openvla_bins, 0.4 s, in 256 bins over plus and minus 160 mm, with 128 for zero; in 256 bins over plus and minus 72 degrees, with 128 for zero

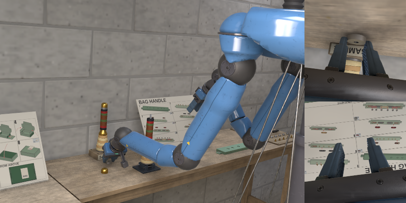R 202 36 1805, -48 68 56, -70 9 -71, 43. L -197 259 1660, -36 53 77, -90 1 -43, 30. Base. Camera 622, 8 -98 -20

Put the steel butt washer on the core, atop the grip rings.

128 128 128 128 128 128 117 153 79 105 128 131 129 68 128 128 128
